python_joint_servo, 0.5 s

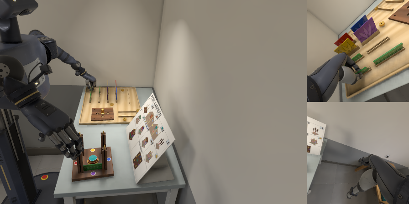R joints 93 95 -62 126 82 -90 45, 400 -420 417, 0 0 -100, 97 -26 0, 96, tips 15 -12 123, 21 106 124, 4 106 125, -13 107 122, -28 104 102. L joints 92 127 -135 98 116 -14 -45, 182 619 38, -1 0 -100, -98 -20 1, 0, tips 15 -38 124, 16 -54 126, 6 -44 72, -10 -40 64, -22 -39 58. Torso joints 765. Base. Camera 614 -836 817, 5 87 -50, 99 1 11
right.servo_j([1.631, 1.658, -1.077, 2.206, 1.433, -1.565, 0.779])
right.gripper.move(0.096)
right.move_thumb(0.015, -0.012, 0.123)
right.move_index(0.021, 0.106, 0.124)
right.move_middle(0.004, 0.106, 0.125)
right.move_ring(-0.013, 0.107, 0.122)
right.move_little(-0.028, 0.104, 0.102)
left.servo_j([1.605, 2.224, -2.348, 1.709, 2.019, -0.249, -0.791])
left.gripper.move(0.000)
left.move_thumb(0.015, -0.038, 0.124)
left.move_index(0.016, -0.054, 0.126)
left.move_middle(0.006, -0.044, 0.072)
left.move_ring(-0.010, -0.040, 0.064)
left.move_little(-0.022, -0.039, 0.058)
torso.move(0.765)
base.move(0.000, 0.000, 0.000)

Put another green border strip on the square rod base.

right.servo_j([1.631, 1.659, -1.077, 2.205, 1.433, -1.564, 0.778])
left.servo_j([1.492, 2.290, -2.134, 1.821, 2.011, -0.401, -0.810])
left.move_thumb(0.015, -0.042, 0.123)
left.move_index(0.017, -0.048, 0.125)
left.move_middle(0.006, -0.044, 0.069)
left.move_ring(-0.010, -0.041, 0.061)
left.move_little(-0.020, -0.040, 0.056)
